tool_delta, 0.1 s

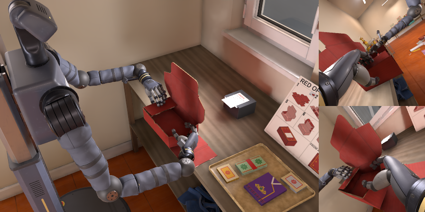R 50 976 1030, -49 16 86, 85 -12 51, 53, tips 26 16 124, 23 85 125, 9 83 125, -10 41 65, -22 40 58. L -59 982 1229, 31 78 -53, -39 62 68, 55, tips 15 -12 124, 21 -82 125, 4 -82 126, -12 -82 122, -27 -84 109. Base. Camera 1808, -3 63 78, 100 5 0

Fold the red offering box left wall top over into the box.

R489498503500501501508t490493500i500499500m497502500r500500500l500500500 L499501503499499500499t500500500i500501500m499502500r500500500l500500500 B500500500
